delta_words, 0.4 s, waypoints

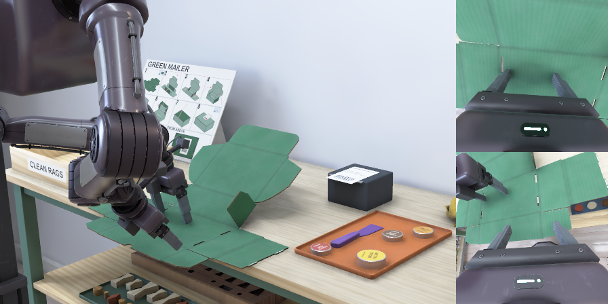R -160 574 1443, 35 71 61, 67 27 -69, 89. L -153 615 1663, 18 97 17, 70 0 -72, 90. Base. Camera 631, -1 27 96, 100 4 0

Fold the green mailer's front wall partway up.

R left 57 down 65 away 1 cw 1 tipright 8 L left 2 down 12 tipaway 0 open 1 B500500500
